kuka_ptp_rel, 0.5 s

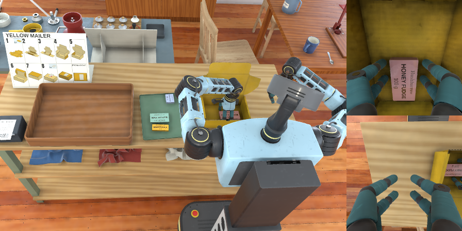R joints 65 53 -59 107 -103 105 139, 463 -242 168, 0 -3 -100, 0 100 -3, 24, tips 19 -20 131, 19 20 131, -19 20 131, -19 -20 131. L joints 88 7 -114 76 -86 66 69, 476 -6 22, 0 0 -100, 100 0 0, 67, tips 19 42 131, 19 -42 131, -19 -41 131, -19 41 131. Torso joints 698. Base. Camera -476 421 1275, 60 -9 -79, -7 -100 7

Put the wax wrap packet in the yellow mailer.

R: PTP_REL {A1 0.02, A2 -0.03, A3 0.00, A4 0.05, A5 0.00, A6 0.04, A7 0.08}
R: GRIP(24.1)
L: PTP_REL {A1 9.99, A2 8.07, A3 4.24, A4 14.24, A5 3.82, A6 6.32, A7 10.26}
L: GRIP(107.5)
L: SET_thumb({thumb_x 0.0, thumb_y 21.6, thumb_z 0.1})
L: SET_index({index_x 0.0, index_y -22.8, index_z 0.0})
L: SET_middle({middle_x 0.0, middle_y -22.8, middle_z 0.0})
L: SET_ring({ring_x 0.0, ring_y 22.7, ring_z 0.1})
